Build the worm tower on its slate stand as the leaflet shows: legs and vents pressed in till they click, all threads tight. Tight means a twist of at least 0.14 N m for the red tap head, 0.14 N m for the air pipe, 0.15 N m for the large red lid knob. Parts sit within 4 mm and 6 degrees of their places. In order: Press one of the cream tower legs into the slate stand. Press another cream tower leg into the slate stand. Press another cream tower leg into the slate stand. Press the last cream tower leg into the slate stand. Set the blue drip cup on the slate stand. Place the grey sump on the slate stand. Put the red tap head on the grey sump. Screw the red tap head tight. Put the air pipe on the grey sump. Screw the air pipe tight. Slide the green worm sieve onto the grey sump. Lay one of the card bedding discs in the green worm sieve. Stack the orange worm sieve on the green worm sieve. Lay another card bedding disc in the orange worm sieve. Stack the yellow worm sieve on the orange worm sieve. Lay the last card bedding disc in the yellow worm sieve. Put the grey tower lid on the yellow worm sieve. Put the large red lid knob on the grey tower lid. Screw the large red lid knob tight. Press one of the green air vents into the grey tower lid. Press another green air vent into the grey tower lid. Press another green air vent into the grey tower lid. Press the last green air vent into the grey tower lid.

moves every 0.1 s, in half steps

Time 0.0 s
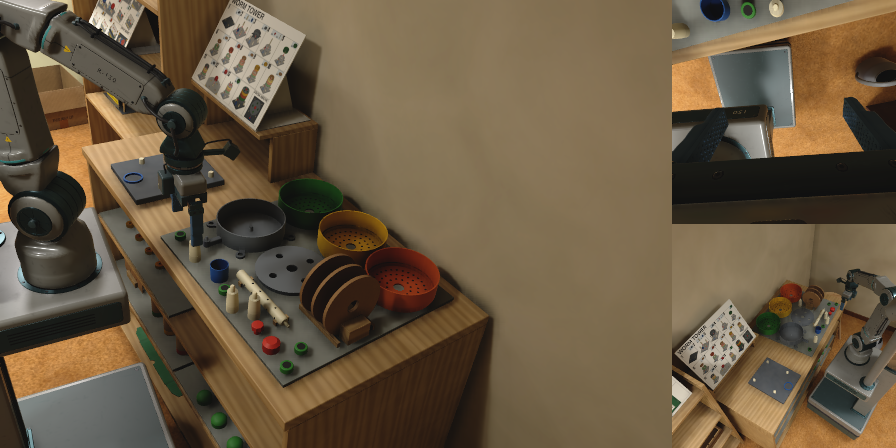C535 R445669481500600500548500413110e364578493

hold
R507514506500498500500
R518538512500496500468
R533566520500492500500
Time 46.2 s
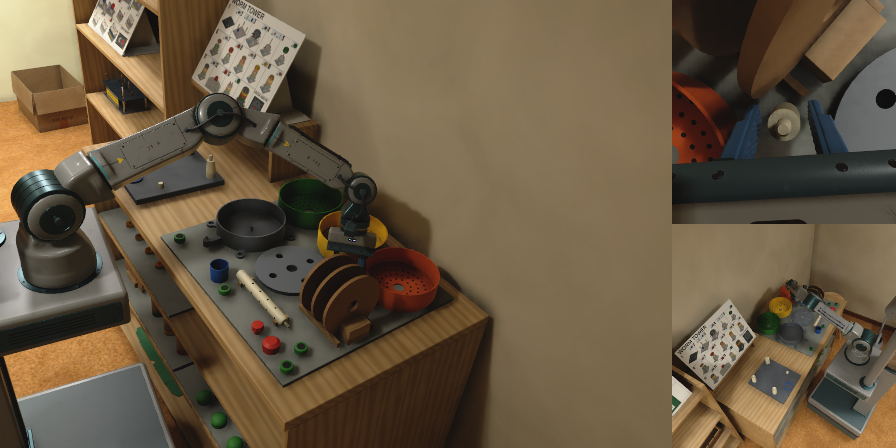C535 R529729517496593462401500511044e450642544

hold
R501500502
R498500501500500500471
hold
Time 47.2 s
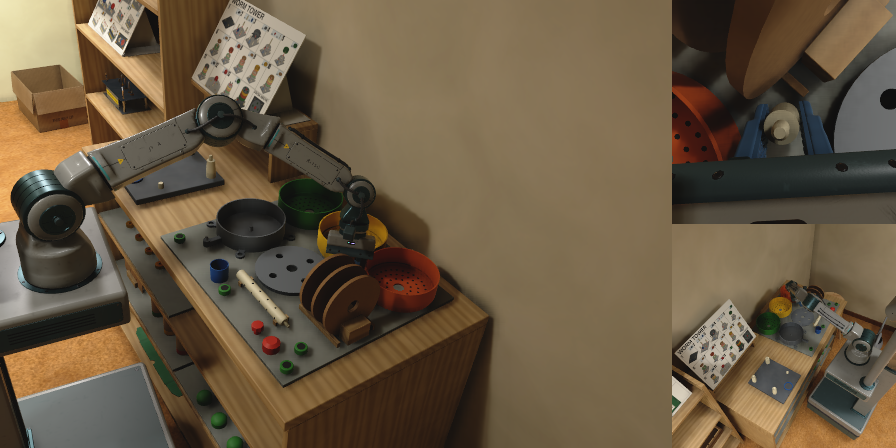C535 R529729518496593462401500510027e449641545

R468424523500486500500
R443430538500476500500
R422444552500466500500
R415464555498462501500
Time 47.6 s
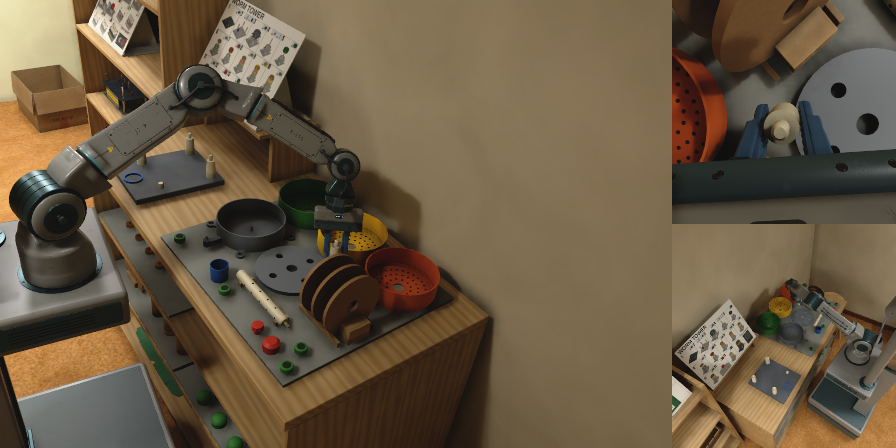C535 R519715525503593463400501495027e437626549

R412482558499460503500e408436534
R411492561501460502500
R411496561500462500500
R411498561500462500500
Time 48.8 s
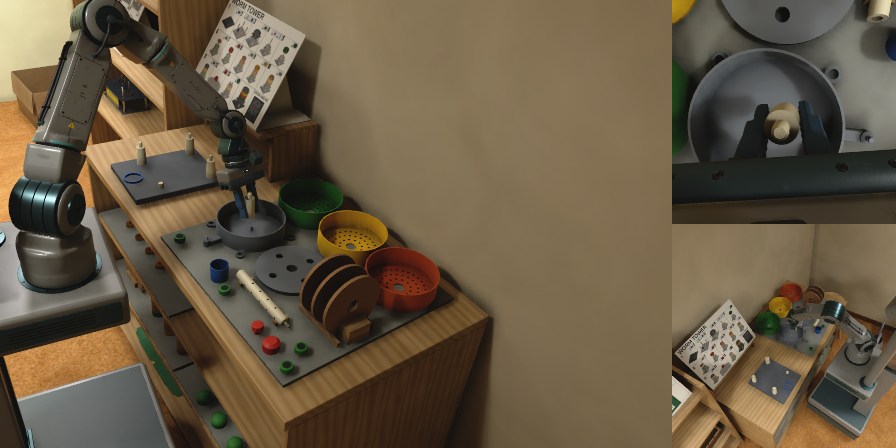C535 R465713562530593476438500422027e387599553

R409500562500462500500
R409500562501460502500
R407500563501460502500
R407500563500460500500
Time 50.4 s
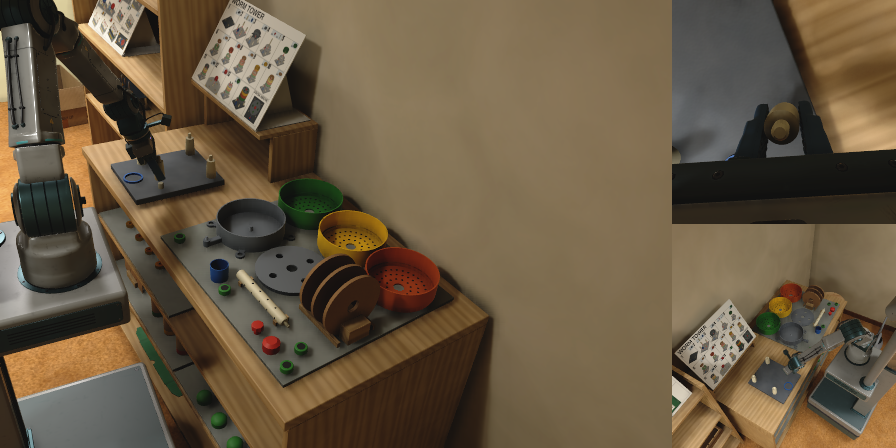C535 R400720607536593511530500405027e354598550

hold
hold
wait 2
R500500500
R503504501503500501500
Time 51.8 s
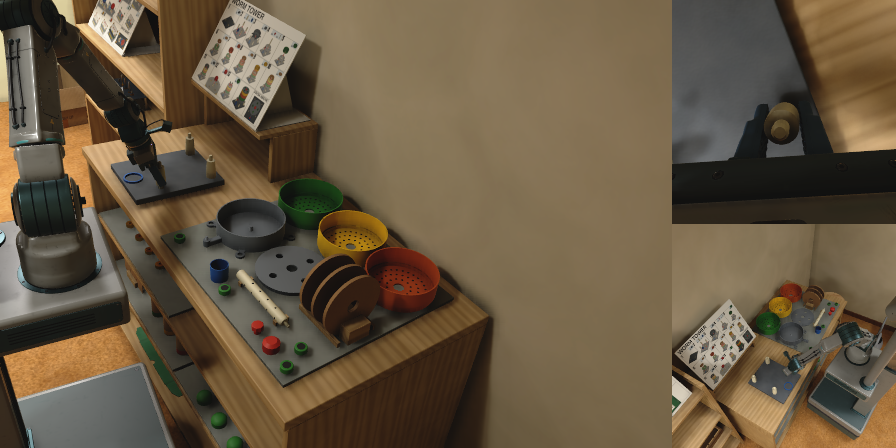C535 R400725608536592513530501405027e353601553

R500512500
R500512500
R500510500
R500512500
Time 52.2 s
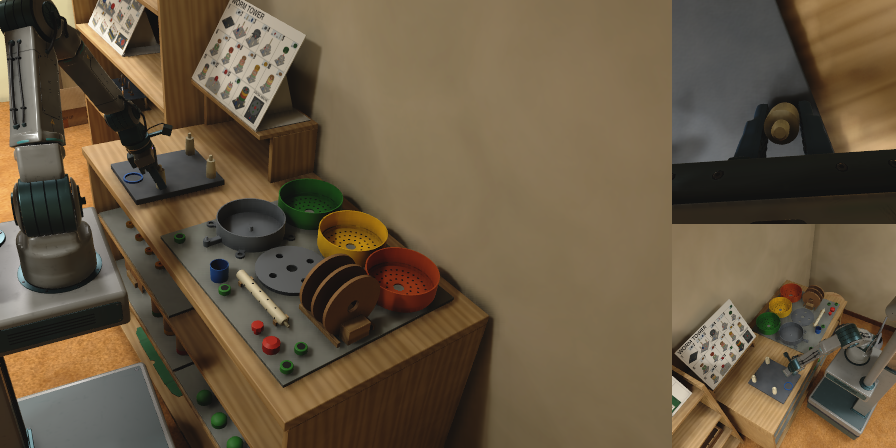C535 R400727608536592513530501405027e353602555

R500510500
R500514500
R500518500
R500522500
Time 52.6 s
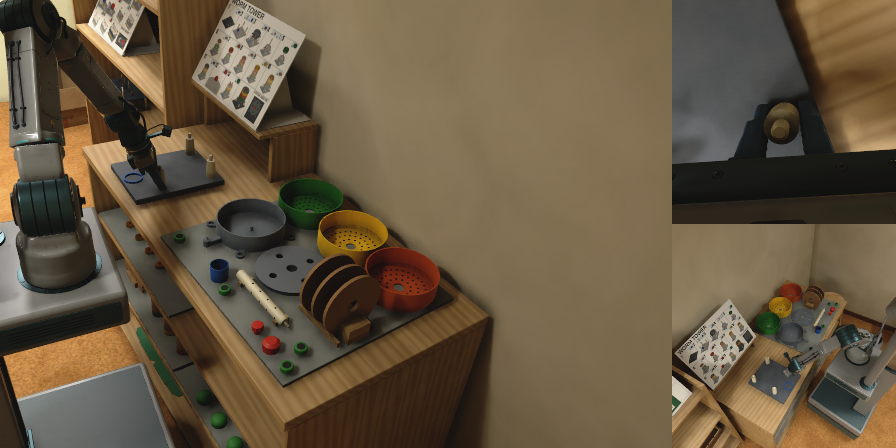C535 R400728608536592513530501405027e353603555

R501500502
hold
hold
hold
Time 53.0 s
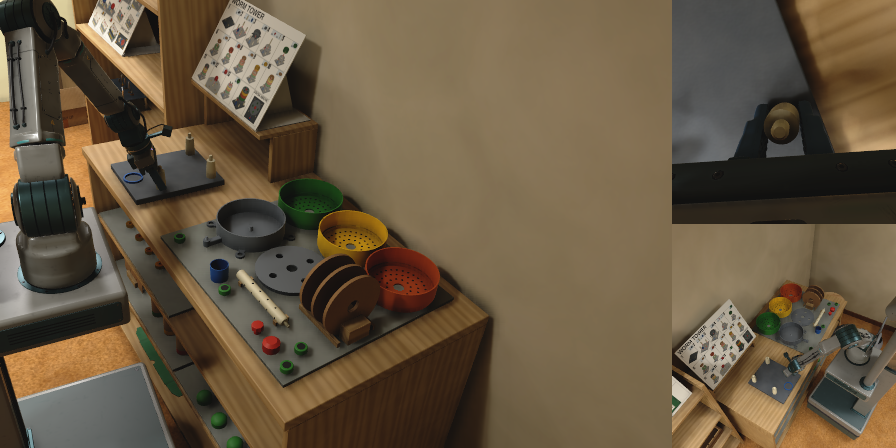C535 R400728608536592513530501405027e353602555

hold
hold
R500496500
R499494498
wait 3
R500496500
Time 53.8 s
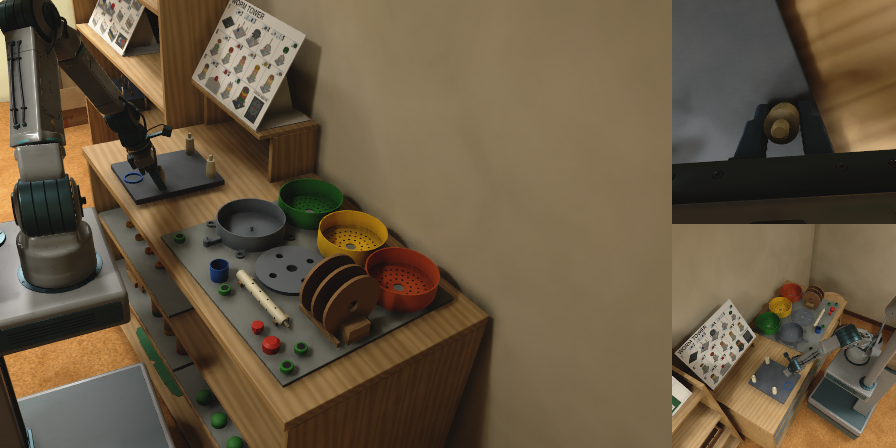C535 R400728608536592513530501405027e353602555

R500498500500500500517
R500500500
hold
hold
R499496498
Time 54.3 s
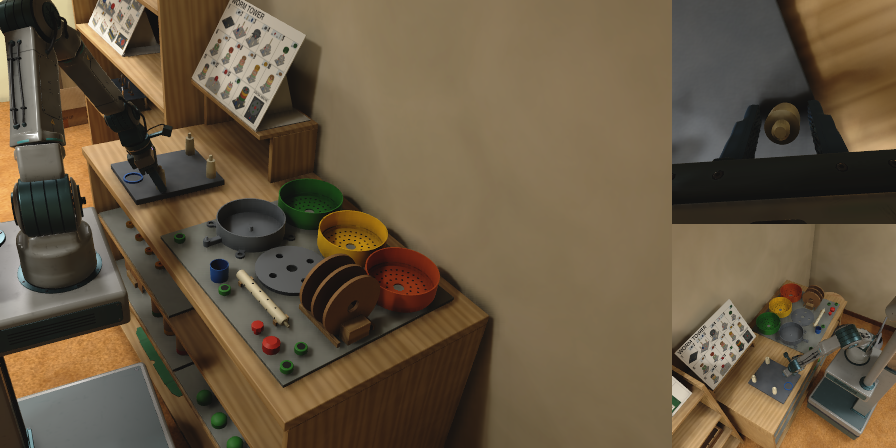C535 R400728608536592513530501405044e353602555

R501470497
R503438497
R514412487499502503500
R528402474500506504500
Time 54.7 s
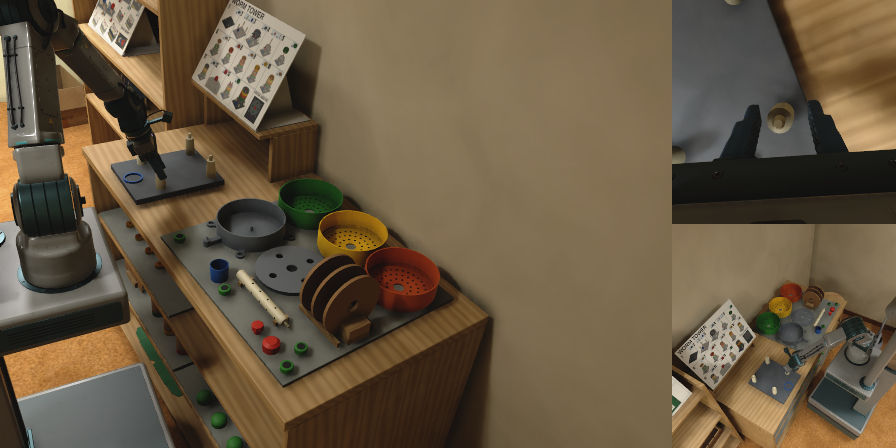C535 R401717607535593512530501405044e355596548

R550414454499510507500
R565436434497512508504
R576464420496516511500
R579482413497516512504
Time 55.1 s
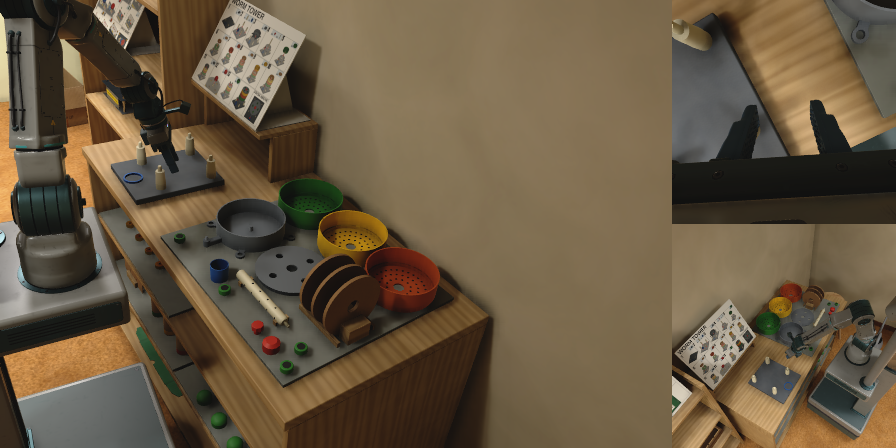C535 R415703593530595508520502402051e366586534

R578498409497518512500
R574508406497518512504
R569516404497518512500
R566520403497516512504
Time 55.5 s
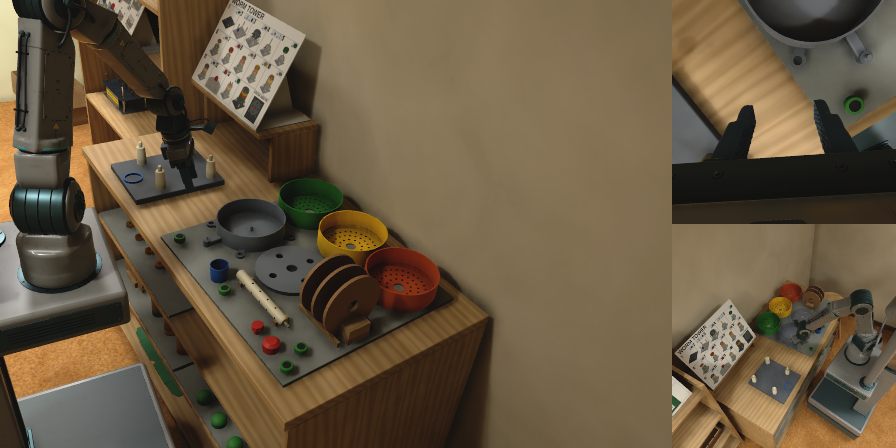C535 R430705573522598503508501400059e377583527

R563522400497516512500
R559524400499516512500
R555526397499518513500
R554526395499518513500
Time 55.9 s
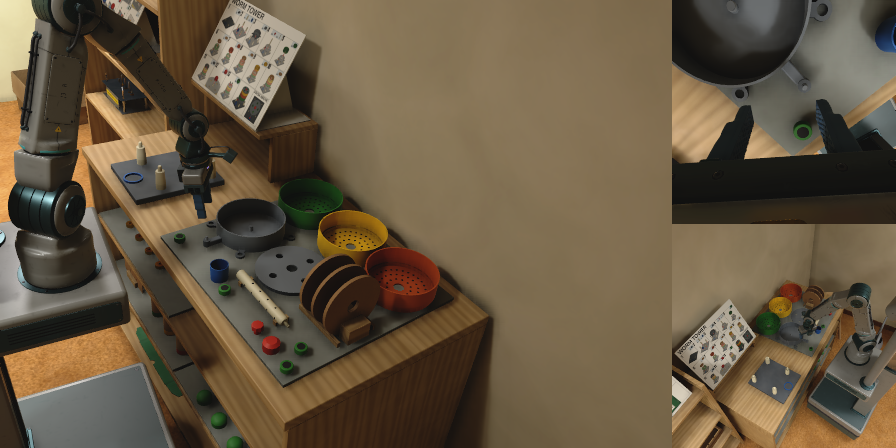C535 R440709555514599501498501400059e386582523

R550526395499516512500
R547526394500516511500
R542526392500516511500
R540524393500516511500
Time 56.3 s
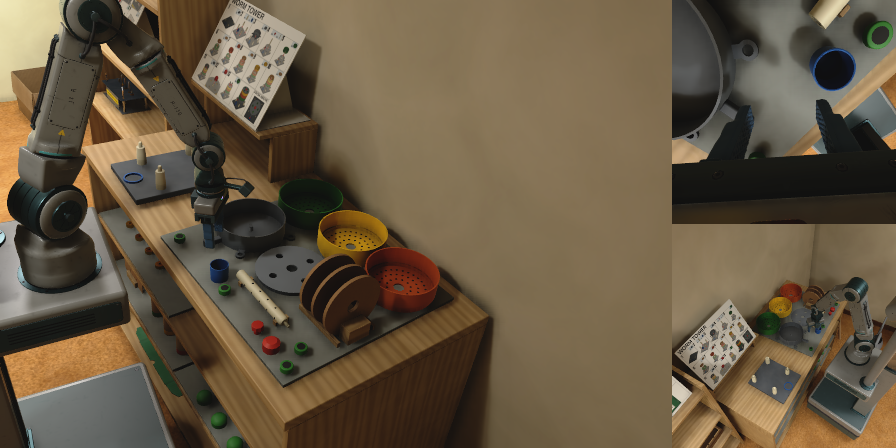C535 R450715531504600500485501401059e397584520

R532520409500512509500
R524516430501510506500
R512508462500506504500
R504502485
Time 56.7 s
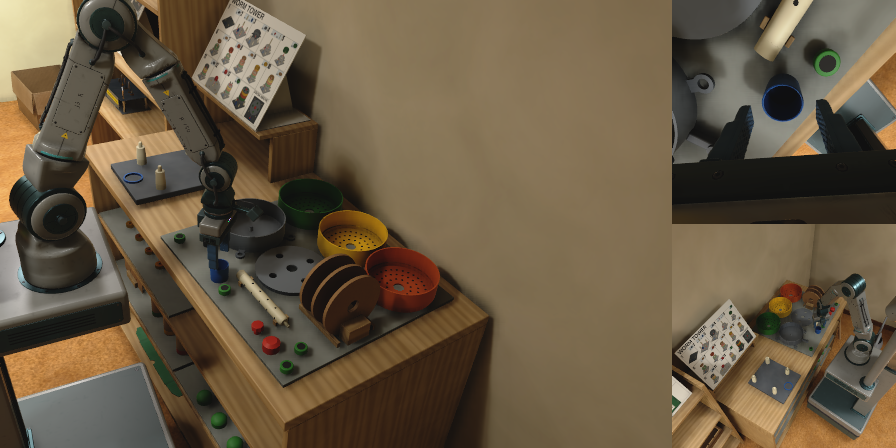C535 R454718519500600501479501402059e406585517

hold
hold
R500526500
R501550502
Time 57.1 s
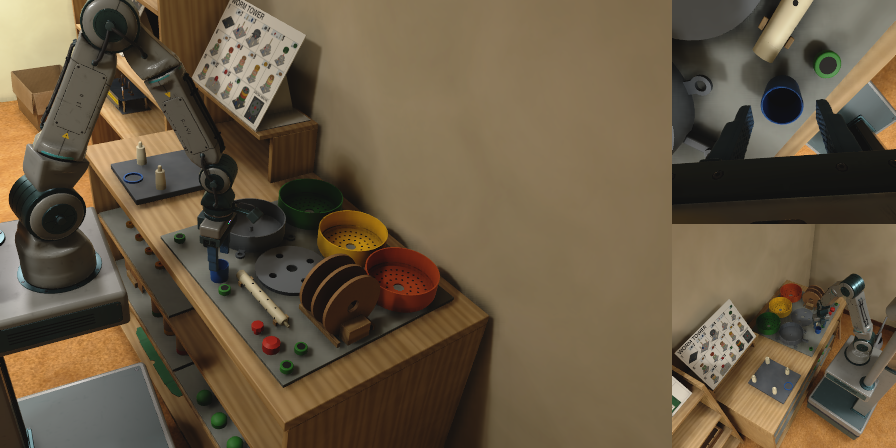C535 R454721519500600500479500402059e407586518

R501558502
R503548501
R500528500
hold
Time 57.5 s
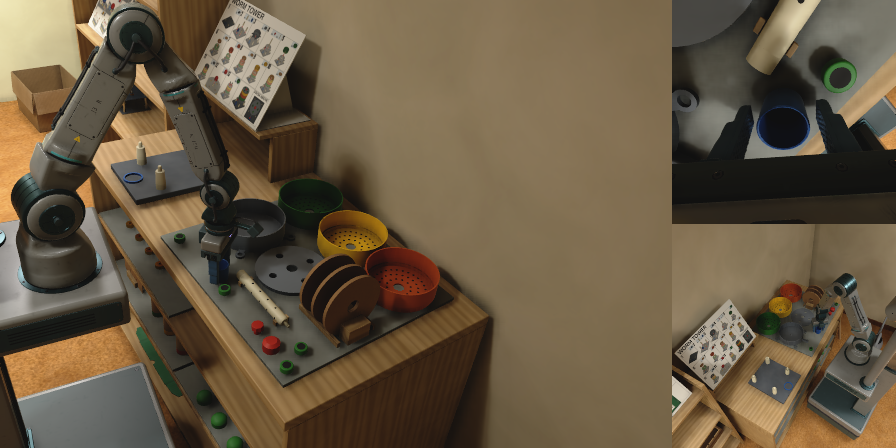C535 R455729519500600500479500402059e416591521

hold
R500498500500500500472
R500500500
hold
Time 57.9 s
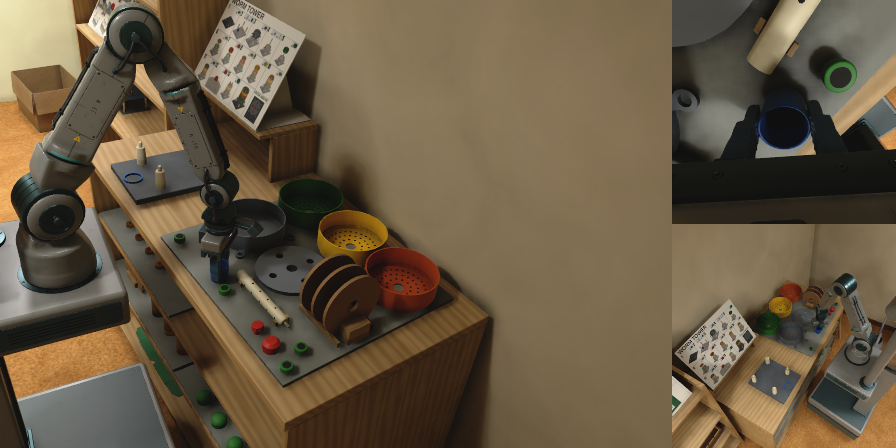C535 R454729519500600500479500402043e416591521

hold
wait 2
R498472505500498500500
R491448515500496500500
R473436543500492500500
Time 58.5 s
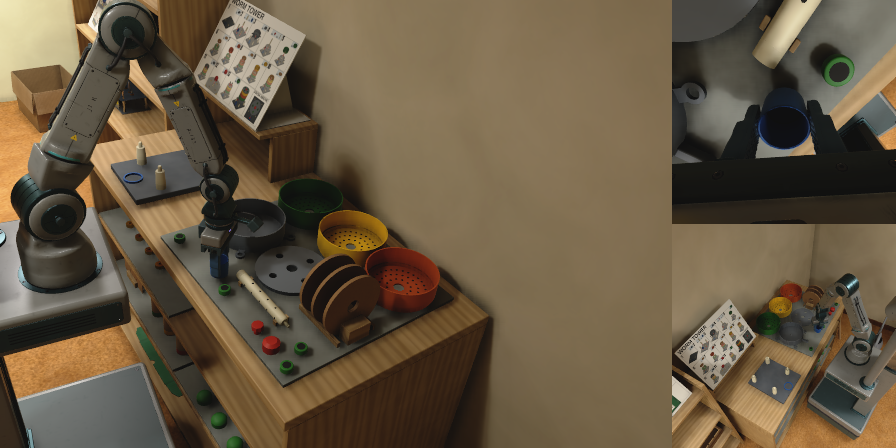C535 R454724520500600500480500402043e411588520

R456446570500488500500
R447458587500484500500
R440468592500482500500
R438476593500480500500
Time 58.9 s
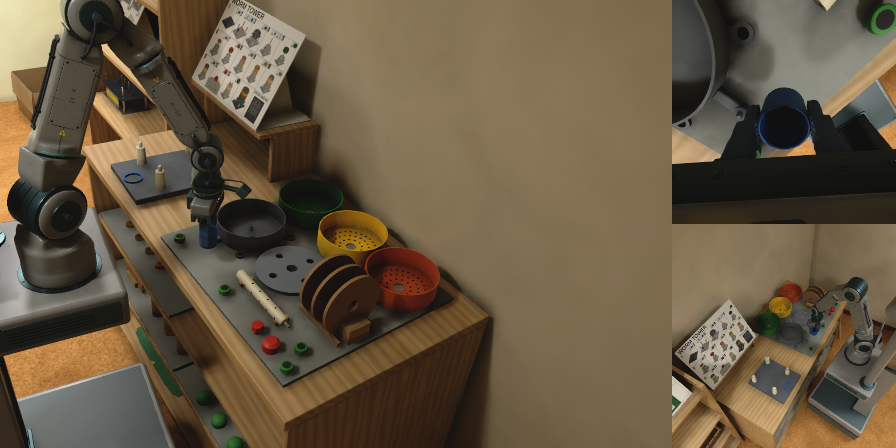C535 R444715536500600500491500400043e397583521

R436476594500480500500e452492510
R436476594501482502500
R435476594501482502500
R433478591501482502500
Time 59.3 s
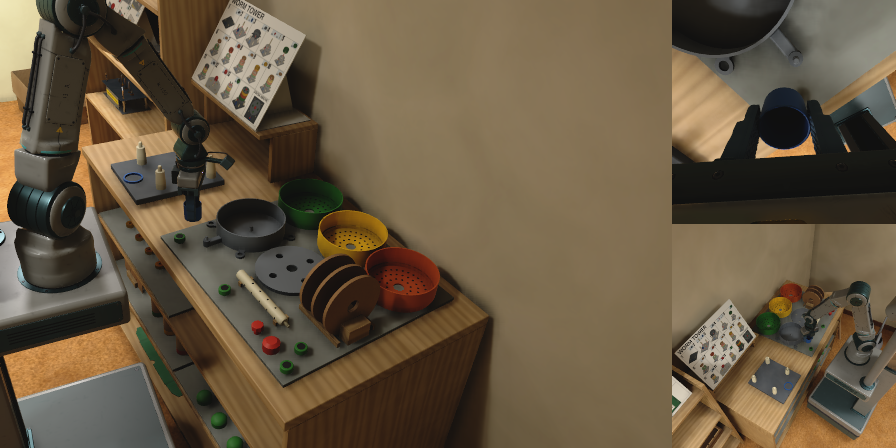C535 R431710555500600499504499400043e388582523

R432478589502482499500
R432478589502482499500
R432476589500482500500
R429476588501480502500
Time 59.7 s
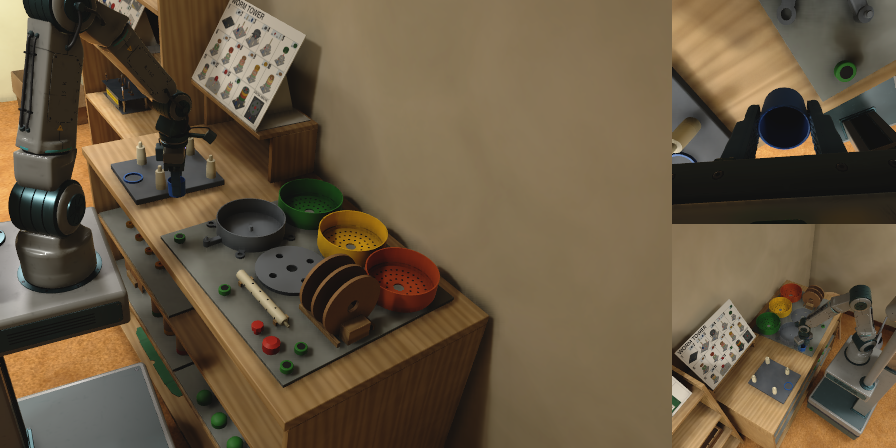C535 R418705573501600500516500401043e382582525

R429478588501480502500
R427482587501482502500
R427486587500482500500
R424492586500482500500
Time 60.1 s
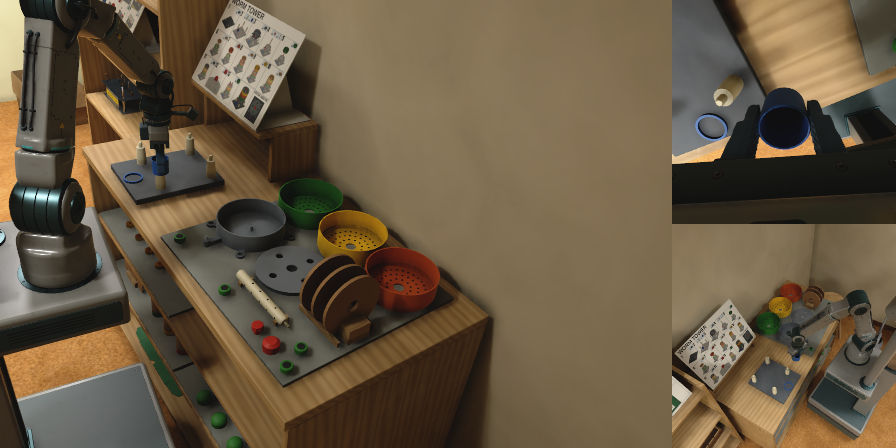C535 R403702591500600500529499404043e378584531

R423498584502480499500e470522546
R423510582503482501500e469526553
R425524579501482502500
R435550570501484502500
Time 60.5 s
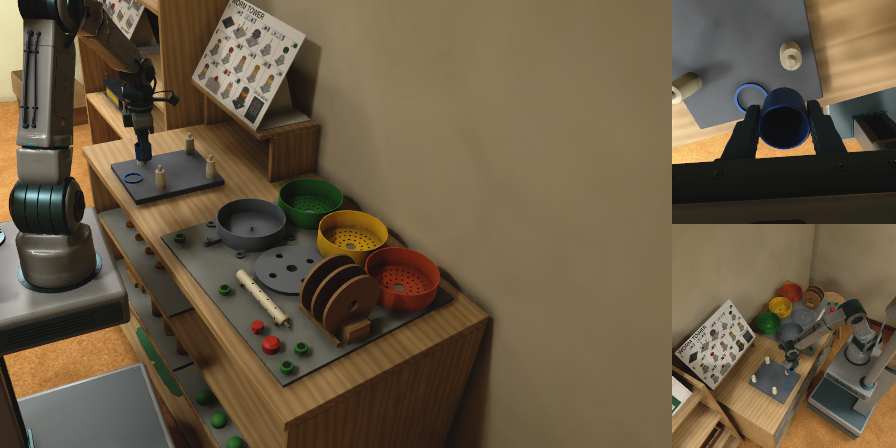C535 R388703608500600500542500409043e372589541

R446570556500486500500
R465572535
R483562516502496499500
R496536506
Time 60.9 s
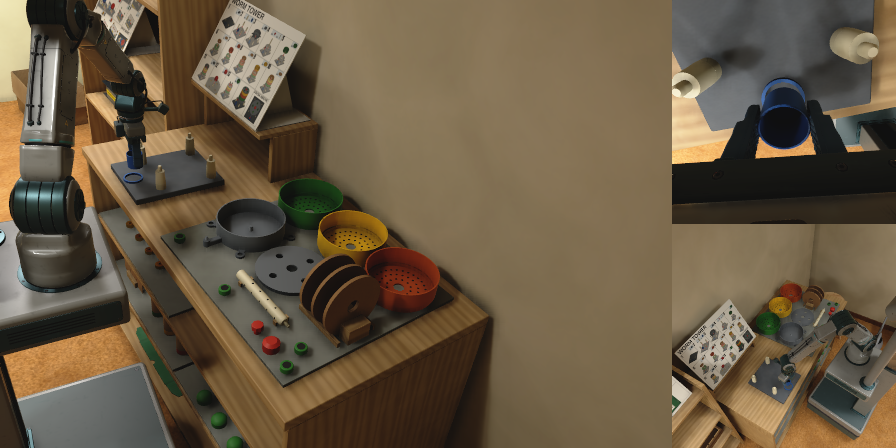C535 R380717617501600500548499412043e368598553

R500514500
hold
hold
hold
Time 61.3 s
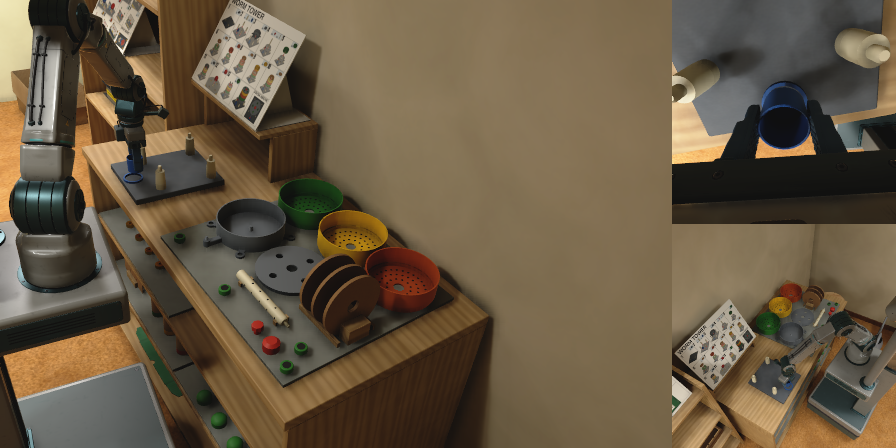C535 R380719617501600500548500412043e369598554

R494516496
R488534492501500502500
R488542492
R496534495
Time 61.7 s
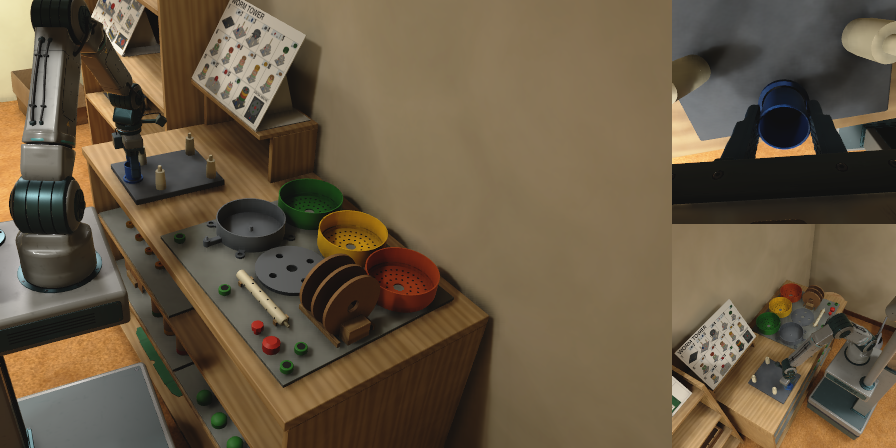C535 R378725616500600500548500412043e368600557

R499518498
R500506500
hold
hold
R500502500500500500517
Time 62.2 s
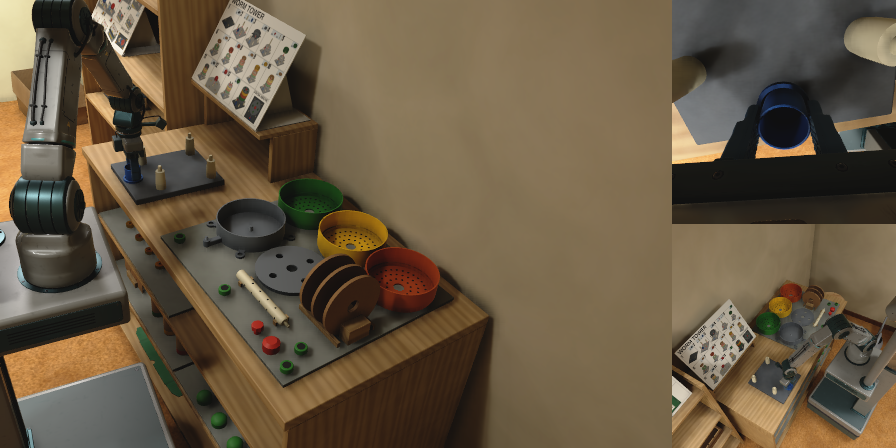C535 R378726616500600500548500412043e368601558

R502496499
R502470499
R504440498
R515416489
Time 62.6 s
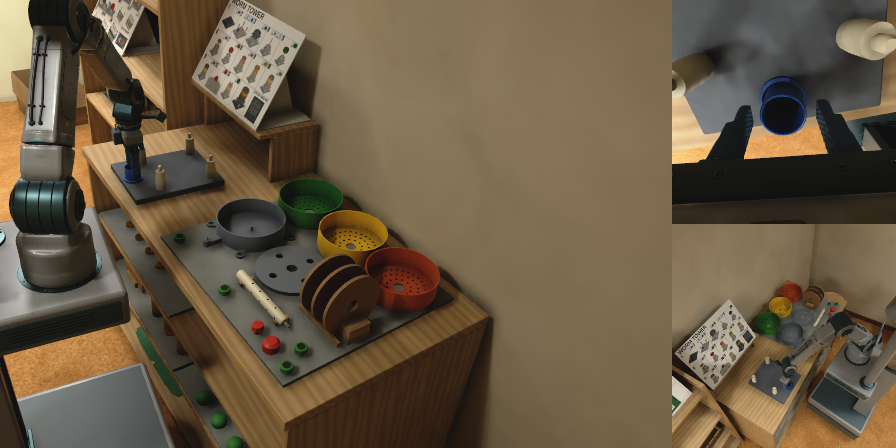C535 R378719615500600501548501412060e368599555

R533410475500504500500
R559424456500506500500
R579450441500508500494
R591476434500508500500
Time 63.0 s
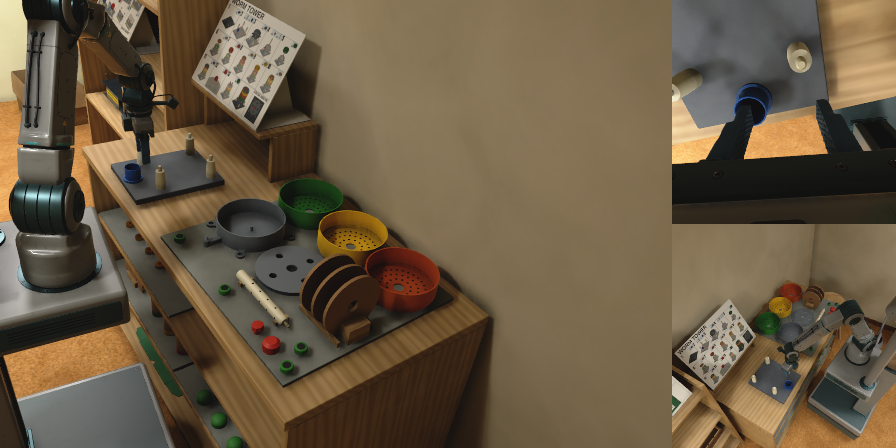C535 R391705606500600501544501410060e373590542

R593492433498508501487
R595502432498508501500
R595510432500510500479
R594512430500510500500
